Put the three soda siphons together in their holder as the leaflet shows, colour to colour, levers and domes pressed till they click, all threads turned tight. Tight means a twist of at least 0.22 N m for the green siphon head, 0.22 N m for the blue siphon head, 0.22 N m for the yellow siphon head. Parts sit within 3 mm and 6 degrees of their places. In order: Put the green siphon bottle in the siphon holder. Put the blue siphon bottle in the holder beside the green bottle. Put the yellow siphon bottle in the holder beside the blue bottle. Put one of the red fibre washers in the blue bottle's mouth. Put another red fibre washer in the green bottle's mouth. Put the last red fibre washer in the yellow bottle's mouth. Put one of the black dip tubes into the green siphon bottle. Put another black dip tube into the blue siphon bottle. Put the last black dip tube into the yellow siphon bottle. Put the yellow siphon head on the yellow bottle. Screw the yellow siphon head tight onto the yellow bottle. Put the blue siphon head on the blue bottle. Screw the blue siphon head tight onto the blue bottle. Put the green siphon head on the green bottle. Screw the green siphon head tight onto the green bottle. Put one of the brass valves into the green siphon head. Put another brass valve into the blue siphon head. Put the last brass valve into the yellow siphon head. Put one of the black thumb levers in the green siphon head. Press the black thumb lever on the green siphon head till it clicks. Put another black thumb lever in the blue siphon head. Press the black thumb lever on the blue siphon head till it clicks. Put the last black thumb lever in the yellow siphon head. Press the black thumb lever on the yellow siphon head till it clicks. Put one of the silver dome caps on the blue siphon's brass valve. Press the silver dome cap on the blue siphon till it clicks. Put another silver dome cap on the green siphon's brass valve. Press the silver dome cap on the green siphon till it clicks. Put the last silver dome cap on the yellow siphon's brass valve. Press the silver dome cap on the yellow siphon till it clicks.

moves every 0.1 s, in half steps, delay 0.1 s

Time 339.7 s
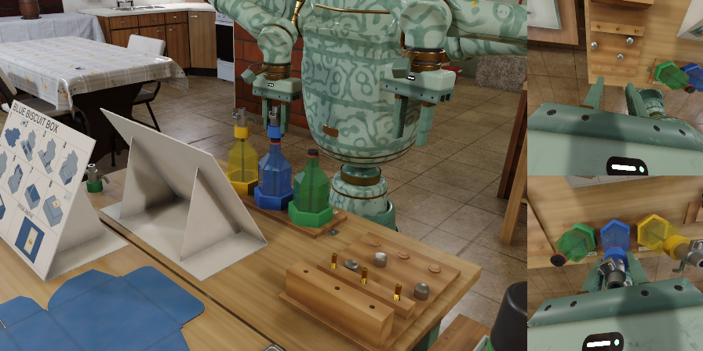C525 R505596524499600500421500561040e466516579 L564575450500600500437500578039e635530464

R502508501
R500506500
hold
R500500500
hold
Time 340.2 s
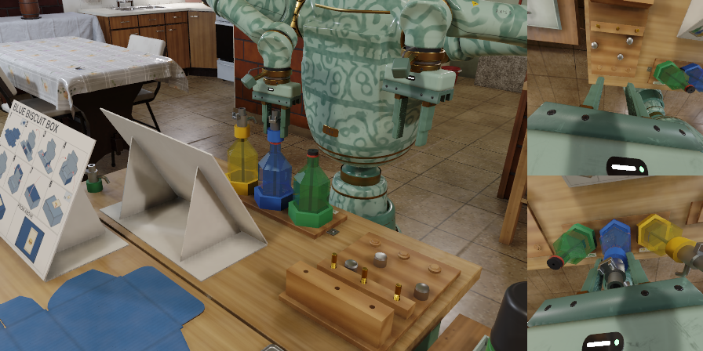C525 R505599524499600500421500561040e466517579 L564575450500600500437500578039e635530464

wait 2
R500500503500502500500
R499500504
R499500504
R500502503
R500504500e500508497
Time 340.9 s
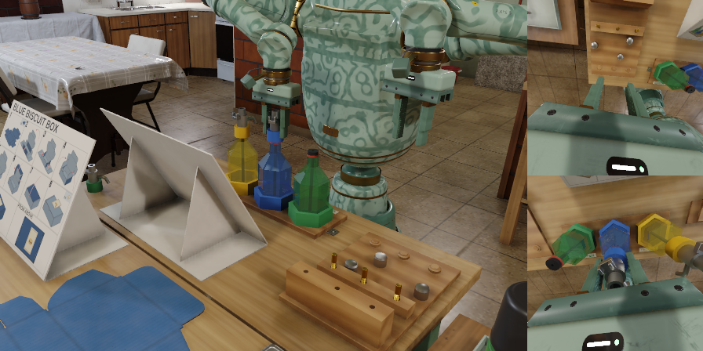C525 R504599525499600499421500562040e466517579 L564575450500600500437500578039e635530464

R500504500e500508497
R500504500e500508497
R502506501
R502508501
R500498500
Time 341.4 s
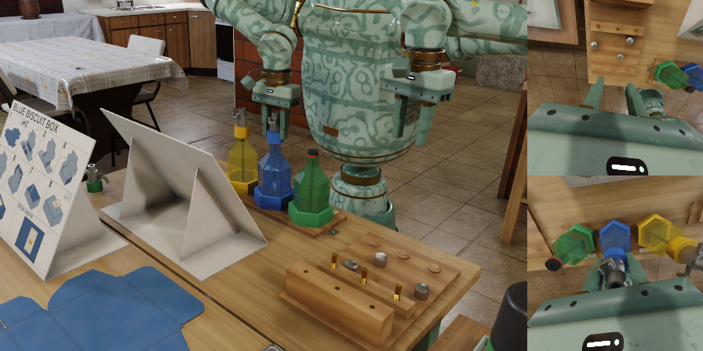C525 R505600525499600499421500562040e466519579 L564575450500600500437500578039e635529464

hold
hold
hold
hold
hold
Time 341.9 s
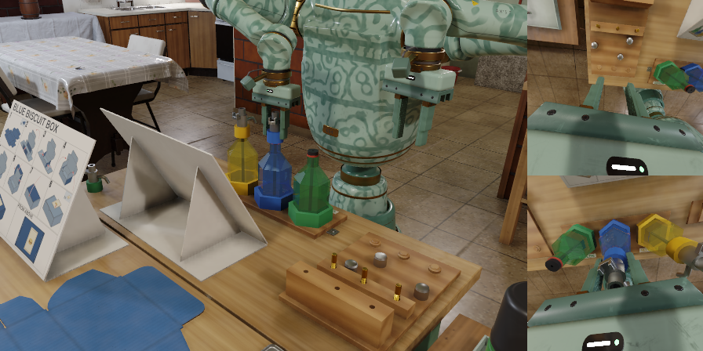C525 R504600524499600500421500562040e466519579 L564575450499600500437500578039e635529464

hold
hold
hold
R500500503
R500502503
R500502503500498503500
